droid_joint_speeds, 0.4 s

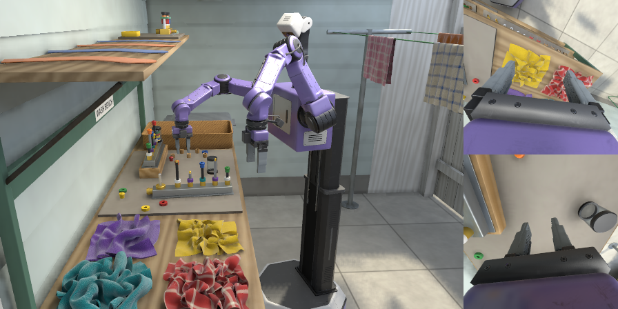R joints 103 48 66 93 72 91 107, 542 -243 131, -1 1 -100, -100 2 1, 40. L joints 157 -14 -42 112 49 -73 -31, 405 426 291, 0 0 -100, 0 100 0, 94. Torso joints 815. Base. Camera 823 1552 749, -27 -90 -33, -96 28 0

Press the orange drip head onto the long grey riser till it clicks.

[-0.14, 0.22, -0.10, -0.32, 0.05, -0.19, -0.46, 0.57, 0.00, 0.00, 0.00, 0.00, 0.00, 0.00, 0.00, 0.00, 0.000, 0.000, 0.000, 0.000]
